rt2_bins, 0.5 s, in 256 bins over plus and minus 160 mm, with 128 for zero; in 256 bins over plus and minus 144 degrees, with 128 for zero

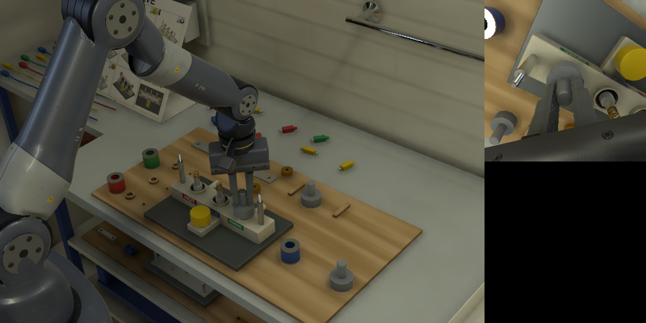R 526 31 861, 0 0 -100, -82 57 0, 17. Base. Camera -160 -925 1768, 48 66 -57, 78 -62 -7

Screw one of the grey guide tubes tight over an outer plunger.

0 128 128 128 128 128 72 255 128 128 128
